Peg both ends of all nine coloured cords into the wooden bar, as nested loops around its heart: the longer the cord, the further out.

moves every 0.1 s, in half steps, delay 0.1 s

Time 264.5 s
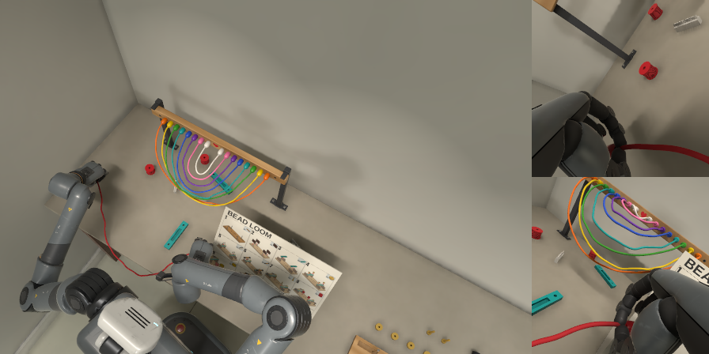C563 R463825348499596527526474593000t518538608i524551608m506545563r486543556e524735282 L363839415478596518444503417000t517462608i524449609m506455563r486457556e342828308

R484442583518478505500 L535454513503526482500
R497444585520478504500 L539452515505526482500t501491496i499507496
R510446583520476502500 L543448517505528482500t501492496
R524446582518476501500 L550448518505528482500i499506497
R540448579518478499500e513502489 L556448522506528479500i499507496
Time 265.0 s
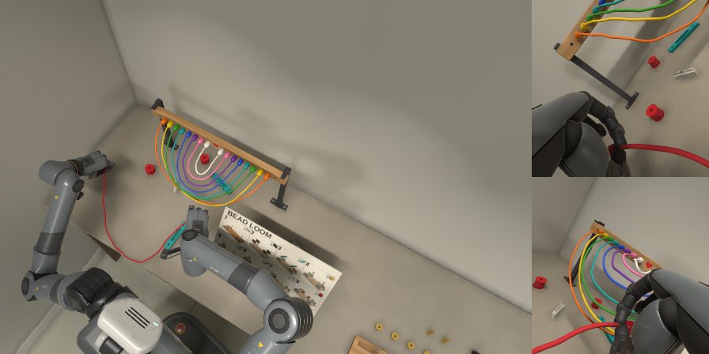C563 R459808371489590542506458591000t518538608i524551608m506545563r486543556e526735281 L374826419500597524427516434000t517462608i524449609m506455563r486457556e342826318

R552452574518478497500e511500487 L556446524508528479500t501493496i499506496
R565456567516478497500e511496485 L558446526508530479500
R575460556514480495500 L560448529508530479500
R586464546510480493500 L563450533510528479500t501492496
R595472537508480493500 L563454535510526479500t501491495i499508495
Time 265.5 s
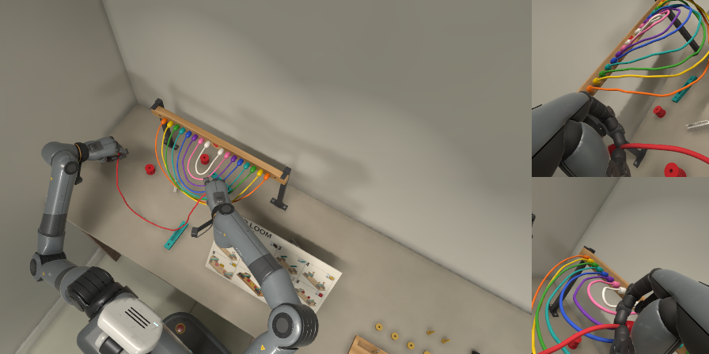C563 R474795391483584552486446583000t518538608i524551608m506545563r486543556e528733277 L390811426525593527416535458000t517462608i524449609m506455563r486457556e346824333

R598474524505480492500 L559458540510526479500t502489494i499509494
R601484512503478490500 L558460546511526481500t502488494i499510494
R602494500499478488500 L554464550513526481500t502489494i499509494
R600506490495480488500 L552468552513524481500t502488494i499510494
R585512483493482488500 L544476551513522481500t502487493i499511493
